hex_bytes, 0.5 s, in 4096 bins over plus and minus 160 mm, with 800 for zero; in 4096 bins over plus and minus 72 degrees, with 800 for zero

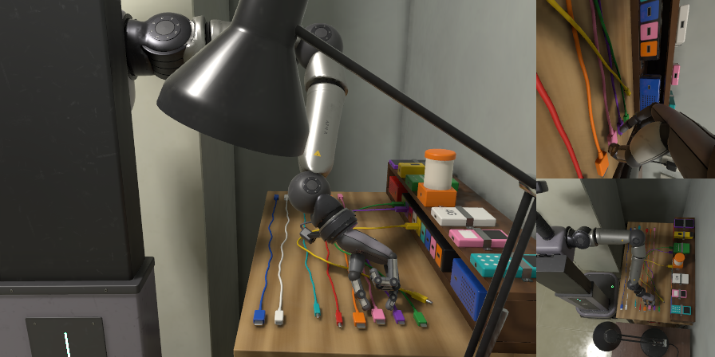R 163 372 599, 1 81 -59, 100 0 2, 12, tips 13 22 104, 13 57 105, 6 37 62, -8 34 56. Base. Camera 392, 0 28 96, 100 1 0

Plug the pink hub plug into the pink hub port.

8077FC8108048037F9D83800800800800800800800800800800800800800800800
